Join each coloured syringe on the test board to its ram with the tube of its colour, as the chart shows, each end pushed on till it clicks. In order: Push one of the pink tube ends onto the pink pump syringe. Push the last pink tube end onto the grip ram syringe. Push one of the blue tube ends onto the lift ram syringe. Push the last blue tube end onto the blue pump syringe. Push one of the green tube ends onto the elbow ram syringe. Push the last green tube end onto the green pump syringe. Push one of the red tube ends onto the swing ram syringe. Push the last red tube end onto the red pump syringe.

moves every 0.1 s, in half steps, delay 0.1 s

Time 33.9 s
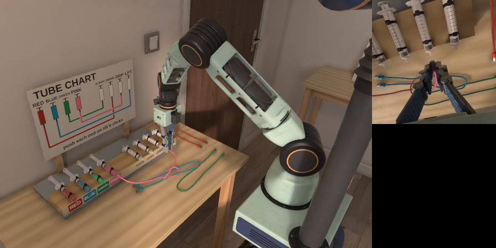C532 R491673489500600500565500576010e513549423

R500500497
R500500497500500500500
hold
R500500500
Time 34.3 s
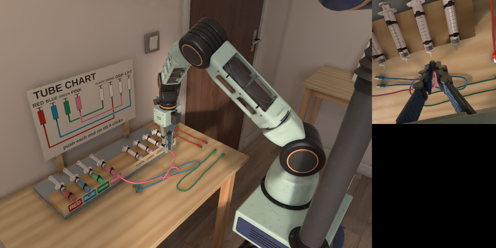C532 R491673488500600500565500576010e514549423

hold
hold
hold
hold
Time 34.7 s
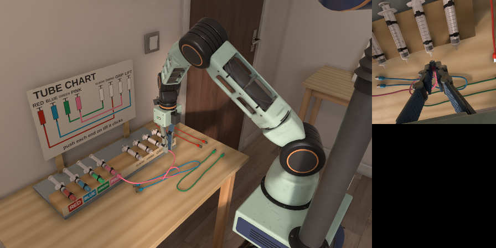C532 R491673489500600500565500576010e514549423

hold
hold
hold
hold
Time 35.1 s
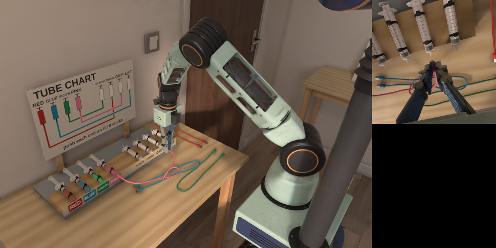C532 R491673488500600500565500576010e514549423

hold
hold
hold
R499500504
